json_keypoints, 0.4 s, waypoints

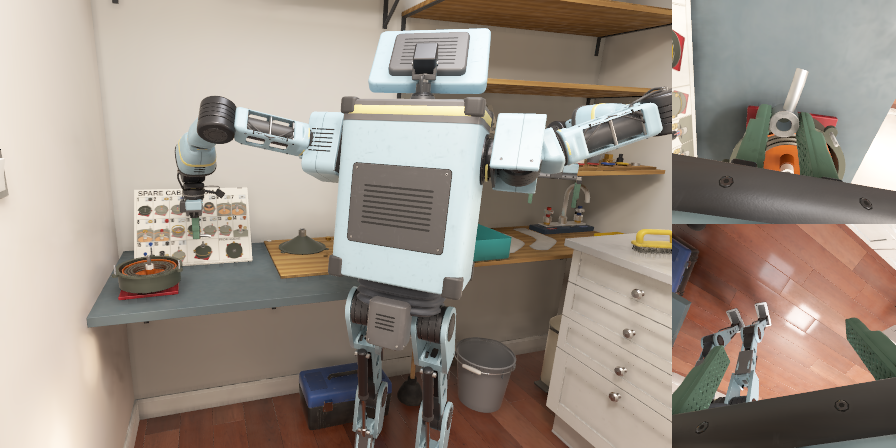R 326 -349 1117, 0 0 -100, 0 -100 0, 110. L -102 700 963, -1 -1 -100, -76 -65 1, 25. Base. Camera -1114 -288 1359, 88 41 -25, 43 -90 3
{"right": {"points": [325.9, -348.5, 1237.2, 325.9, -283.5, 1117.2, 325.9, -413.5, 1117.2]}, "left": {"points": [-101.0, 700.6, 1083.3, -118.8, 685.5, 963.5, -84.6, 714.5, 963.2]}, "base": [0.0, 0.0, 0.000]}

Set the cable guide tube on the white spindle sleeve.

{"right": {"points": [325.9, -348.4, 1237.4, 325.9, -283.5, 1117.4, 325.9, -413.5, 1117.5]}, "left": {"points": [-215.3, 777.4, 1073.2, -226.9, 765.3, 953.3, -206.4, 789.5, 953.1]}, "base": [0.0, 0.1, 0.000]}
